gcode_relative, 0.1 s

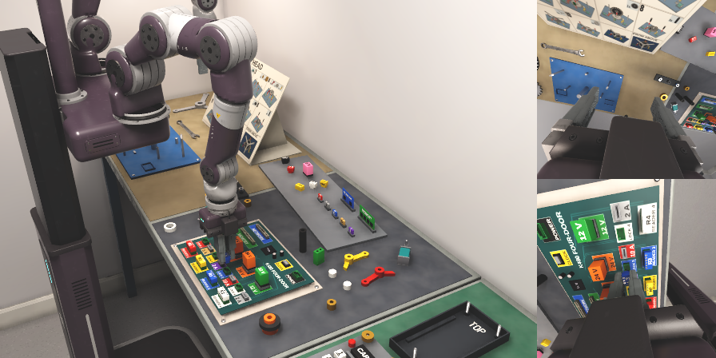R 139 -418 66, 0 0 -100, -100 3 0, 13. L 387 145 289, 0 0 -100, 0 -100 0, 94. Base. Camera -301 -1407 846, 43 76 -48, 86 -51 -3

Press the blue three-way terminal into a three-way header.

T1 G91 G1 X-0.3 Y0.0 Z-3.5 A-0.1 B-0.4 C-0.3 S0.0
T2 G91 G1 X0.2 Y0.5 Z-0.1
